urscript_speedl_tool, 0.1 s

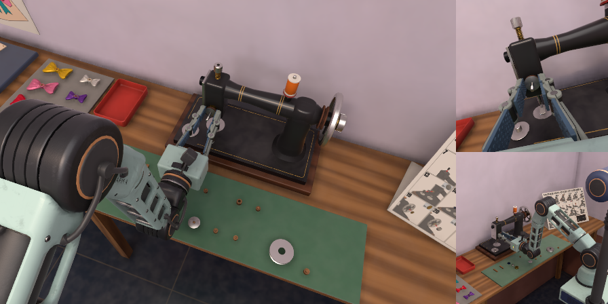R -11 609 494, 32 0 95, 95 1 -32, 26. Base. Camera 750, 5 84 54, 100 -6 0

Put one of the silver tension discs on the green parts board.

speedl(in_tool([0.000, -0.002, -0.031, 0.00, 0.00, 0.00]), a=5)
rq_move(255)
set_base([0.000, 0.000, 0.00])
